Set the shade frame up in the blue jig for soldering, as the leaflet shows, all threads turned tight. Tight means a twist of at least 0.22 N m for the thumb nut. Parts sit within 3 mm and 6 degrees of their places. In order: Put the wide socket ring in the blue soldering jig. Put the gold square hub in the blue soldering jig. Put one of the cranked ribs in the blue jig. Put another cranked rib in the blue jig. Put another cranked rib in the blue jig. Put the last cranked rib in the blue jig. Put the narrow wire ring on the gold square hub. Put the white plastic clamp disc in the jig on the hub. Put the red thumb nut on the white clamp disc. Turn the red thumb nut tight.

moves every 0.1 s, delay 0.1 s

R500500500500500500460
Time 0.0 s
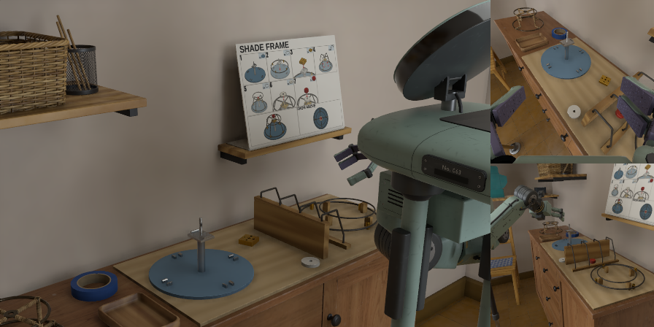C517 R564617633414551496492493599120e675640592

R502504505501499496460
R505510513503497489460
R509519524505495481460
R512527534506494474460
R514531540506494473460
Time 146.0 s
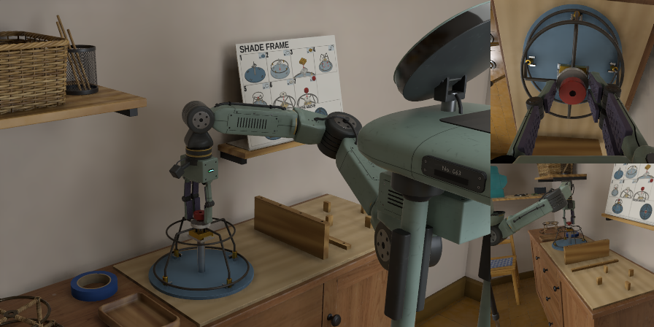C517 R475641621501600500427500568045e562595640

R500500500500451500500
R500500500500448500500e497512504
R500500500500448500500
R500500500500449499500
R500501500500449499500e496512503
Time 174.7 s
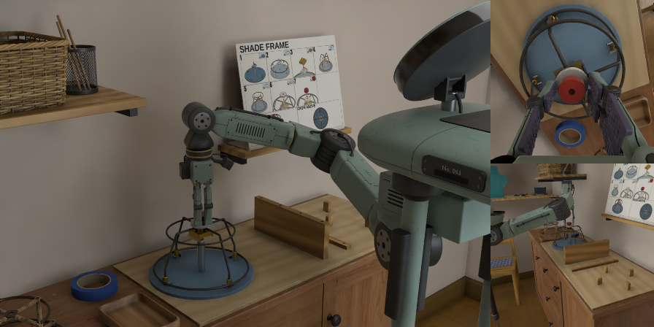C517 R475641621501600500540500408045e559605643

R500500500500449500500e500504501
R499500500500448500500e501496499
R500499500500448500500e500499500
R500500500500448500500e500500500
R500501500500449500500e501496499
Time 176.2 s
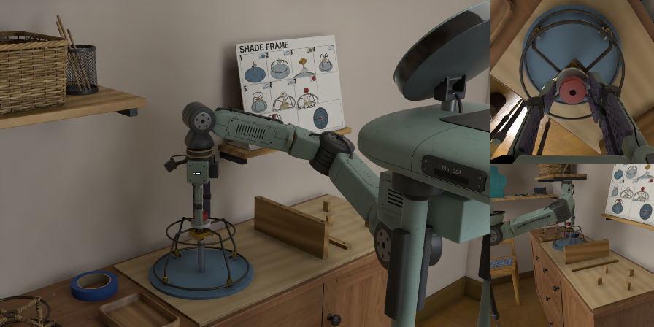C517 R475641621500600501504499600045e558608644

R500501500500500500460
R500500500500500500460
R500500500500500500460
R500500500500500500460
hold
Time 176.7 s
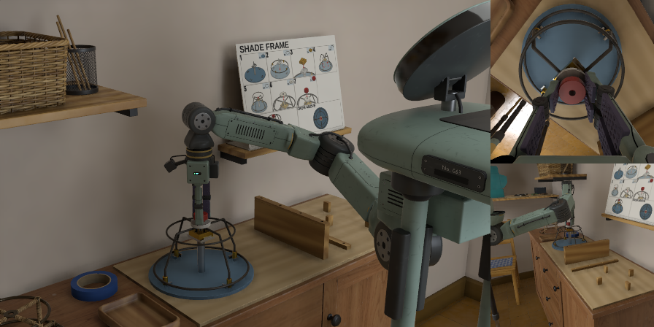C517 R475641622500600501504499600034e558608644

hold
hold
hold
hold
hold
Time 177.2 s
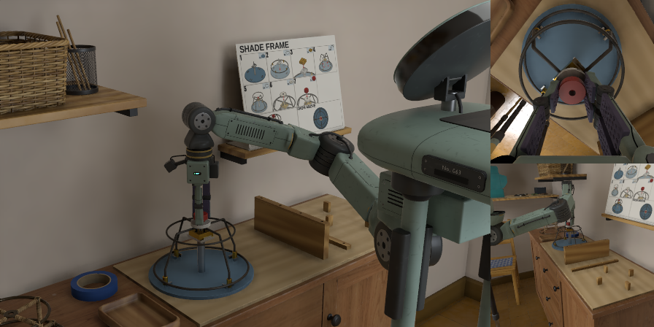C517 R475641622500600501504499600033e558608644

R500500499500522500500e502495499
R500500499500543500500
R500500499500550500500e504489498
R500500499500552500500
R500500499500553501500e505487497
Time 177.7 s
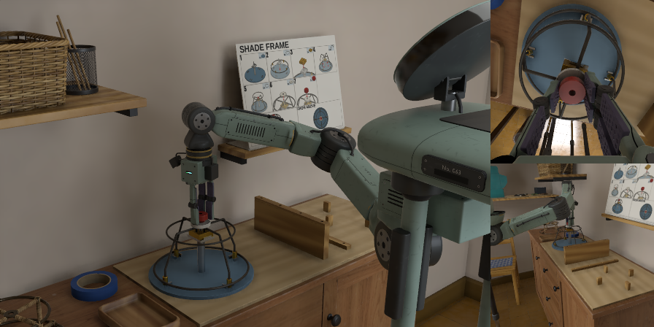C517 R475641622501600500560499580033e559605643

R500500499500552501500
R500500499500552501500e505486496
R500500499500551501500
R500500499500553501500e505484495
R500500499501553501500
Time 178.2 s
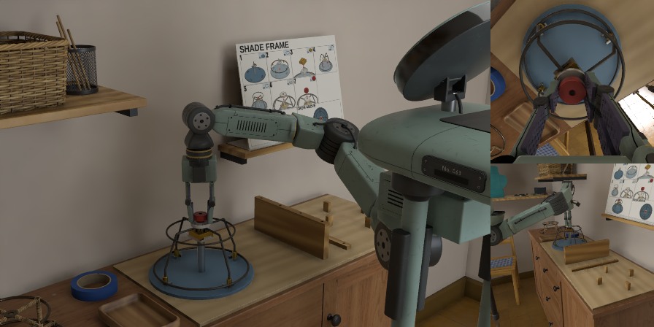C517 R475641622501600500600499496033e561599641

R500500499501552501500e501498500
R500500499501548501500
R500500499501538501500
R500500499501524501500
R500500499501519500500
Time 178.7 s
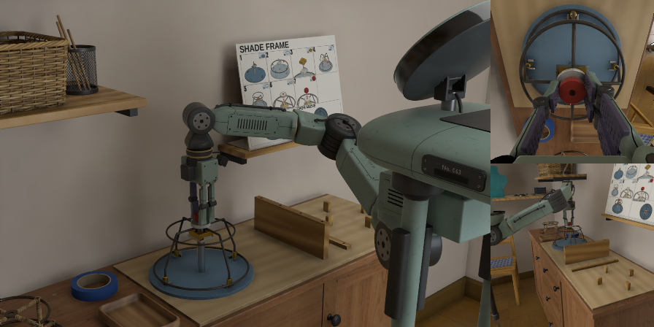C517 R475641622501600500565499424033e562596641

R500500499501517500500e499506502
R500500499501517501500
R500500499501517500500
R500500499501517500500
R500500499501516501500
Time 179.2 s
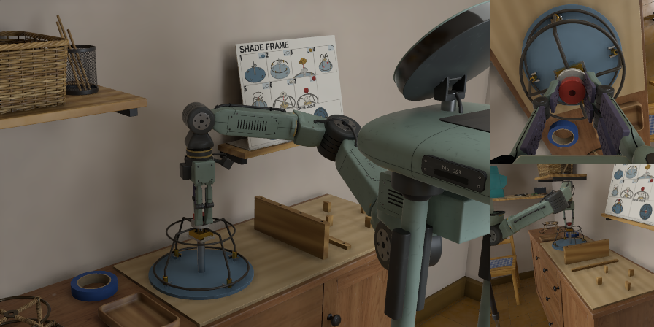C517 R475642622501600500537500407033e562597641

R500500499501517501500
R500500499501517500500
R500500499501517500500e498506502
R500500499501517500500
R500500499501517500500
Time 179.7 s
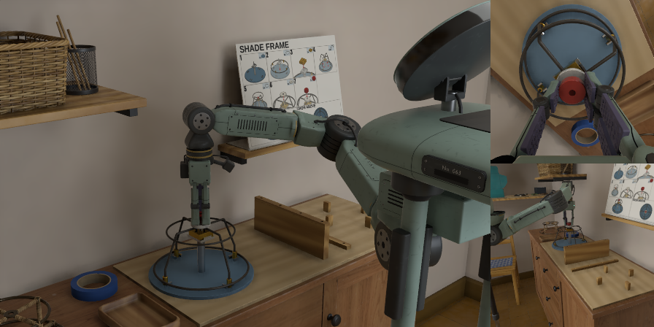C517 R475642622500600500505500400033e562597641

R500500499501517500500
R500500499501517500500
R500500499501517500500
R500500499501517500500
R500500500500495500500
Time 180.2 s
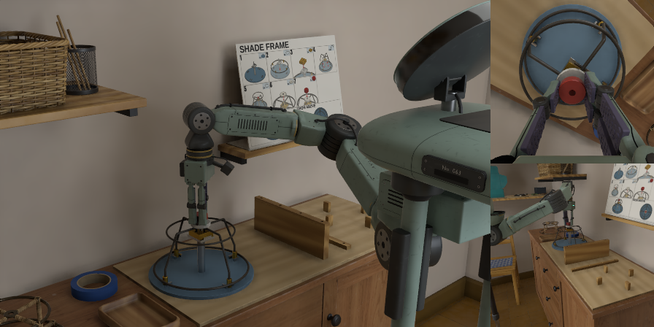C517 R475642622500600499473500404033e562596641

hold
hold
hold
hold
R500500500500504500500e501495498
R500500500500509500500
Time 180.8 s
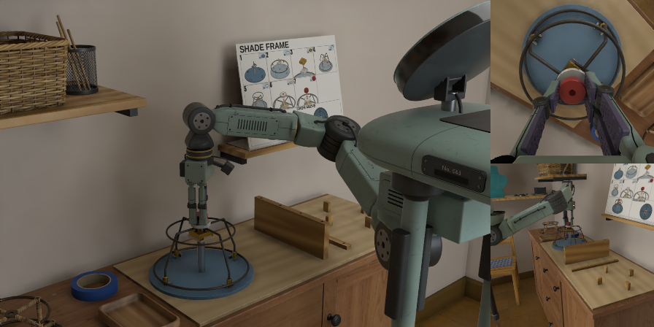C517 R475642622500600499481500402033e562597641

R500500500500511500500
R500500500500510500500
R500500500500507500500
hold
hold
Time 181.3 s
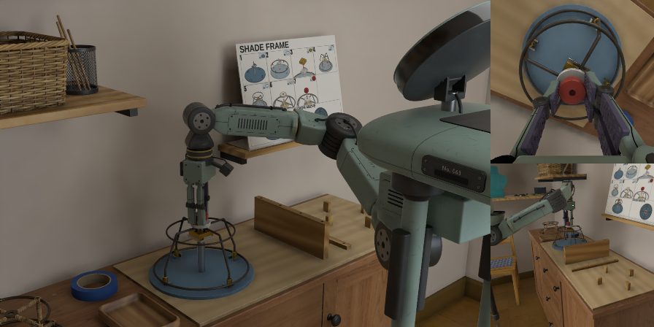C517 R475642622500600499465499406033e562596640

R500500500500506500500
R500500500500512500500e499503501
R500500500500514500500e497508503
R500500500500513500500
R500500500500508500500
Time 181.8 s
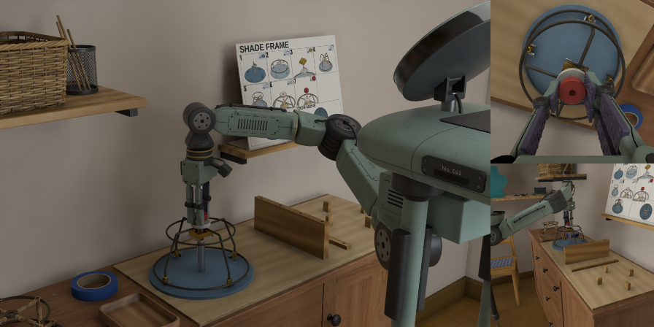C517 R475642622500600499452499412033e562597641

hold
hold
R500500500500506500500
R500500500500512500500
R500500500500514500500
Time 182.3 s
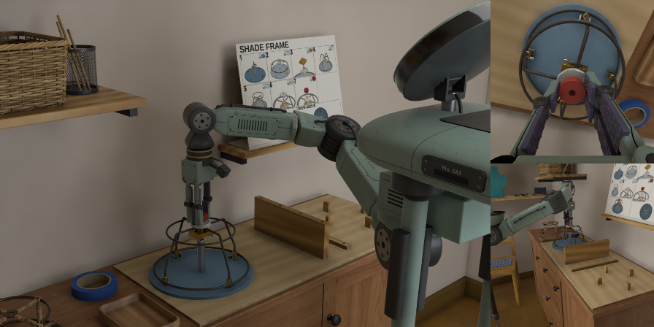C517 R475642622500600499444499417033e562597641

R500500500500513500500
R500500500500509500500
hold
hold
R500500500500505499500
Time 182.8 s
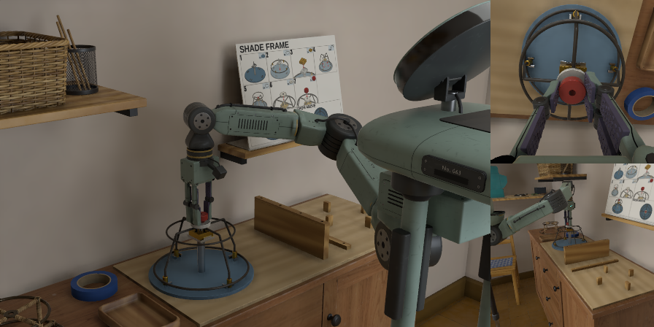C517 R475642622500600499430499428033e562596641

R500500500500509499500
R500500500501511500500
R500500500501511499500
Re498502500
R500500500500503499500
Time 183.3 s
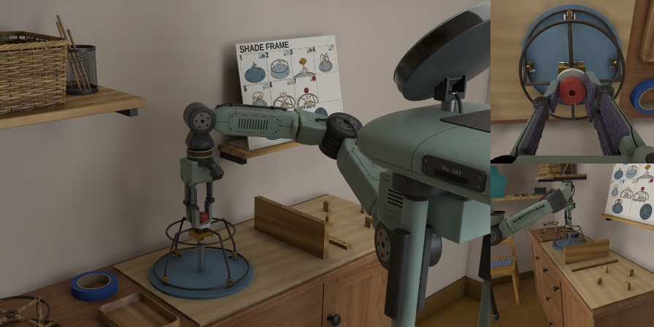C517 R475642622500600499421499438033e562595640

hold
hold
R500500500500502499521
hold
hold
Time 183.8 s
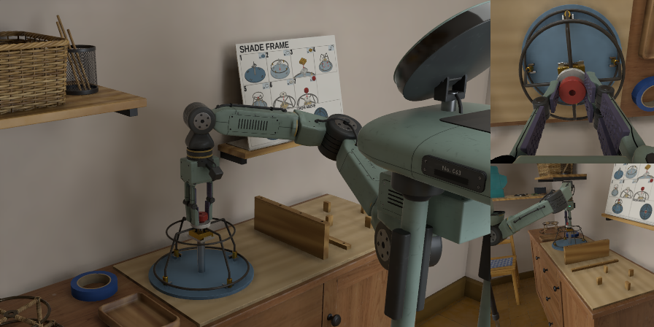C517 R475642622500600499420500440035e562596641

hold
hold
hold
R500493500
R500482500
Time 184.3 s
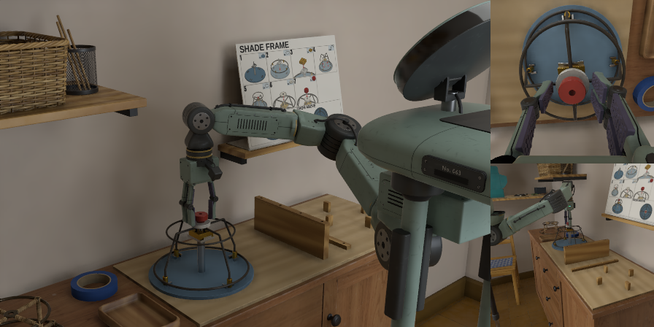C517 R475641622501600499419500441054e562596641

R501474499501502502500
R501471498502507505500e506493499
R506474496503514510500e517496504
R512480493504522516500e531501509
R519484489504526519500e539507512
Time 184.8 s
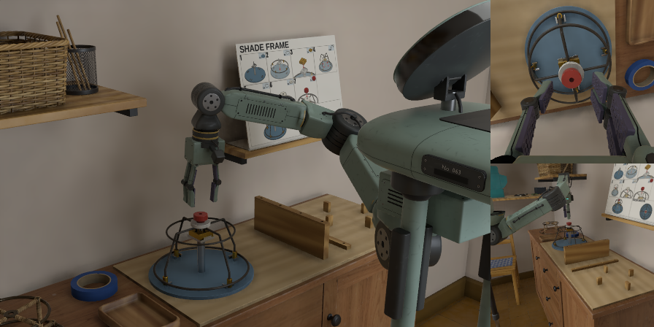C517 R477628620490599504412493454054e565593640

R525484487502528520500e539513513
R527484487501526520500e539508509
R526486488500523518500
R522489489500517513500
R515493492500512509500
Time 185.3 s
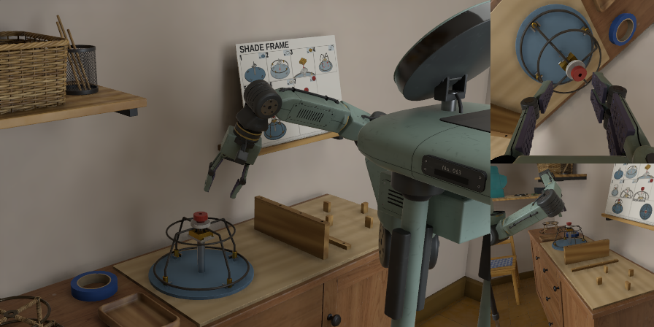C517 R490620614460590519408460496054e587596645

R509496496499507506500
R505497498499503503500
hold
hold
hold
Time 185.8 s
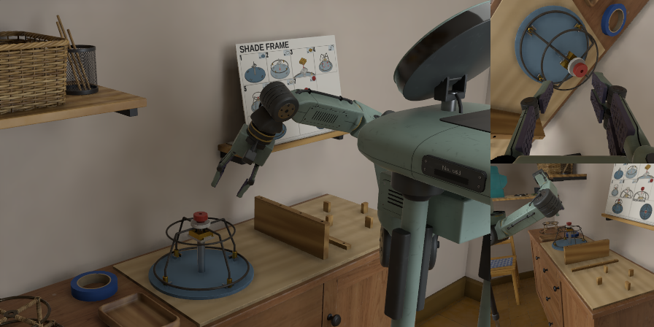C517 R494618612455586523412453505054e593595645

hold
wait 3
R500500500500501500500
hold
hold
hold
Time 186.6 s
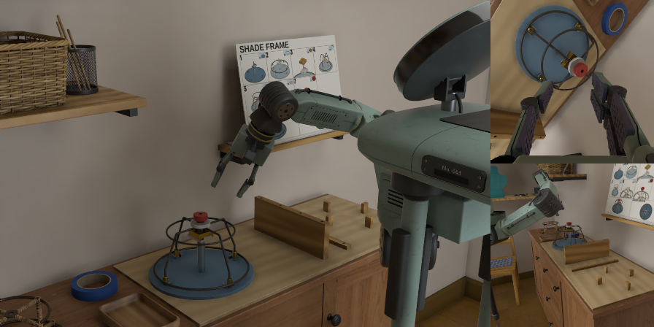C517 R494618612455587523412453506054e593595645

hold
hold
hold
hold
hold
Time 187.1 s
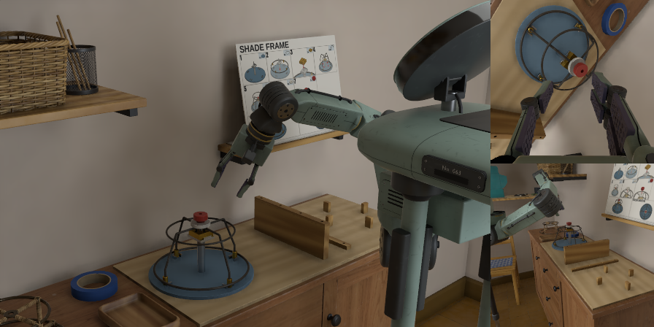C517 R494618612455587523412453506054e593595645

done
